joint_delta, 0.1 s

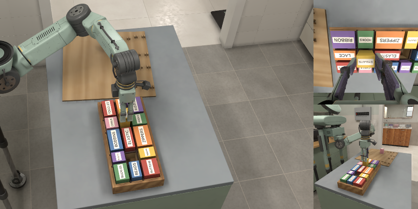R joints -23 111 74 96 -113 -102 102, 649 -234 1004, 0 0 -100, 0 -100 0, 48. Torso joints 606. Base. Camera 462 -1129 2136, 21 61 -76, 97 -23 8

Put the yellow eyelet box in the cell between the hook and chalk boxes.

R499497502502503502500491 B500500500
